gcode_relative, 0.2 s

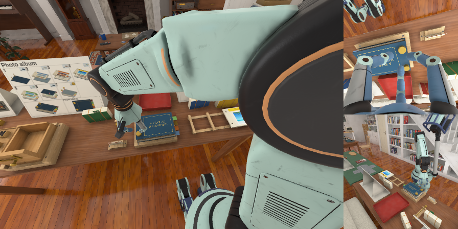R 317 305 979, 0 -1 -100, 69 73 0, 33, tips 0 -27 145, 20 12 145, -20 12 145. Base. Head -10 55. Camera 49 197 1421, 57 -10 -82, -17 -98 0

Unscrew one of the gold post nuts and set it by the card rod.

G91 G1 X0.1 Y1.0 Z-3.1 A0.0 B0.0 C-18.8 S41.4
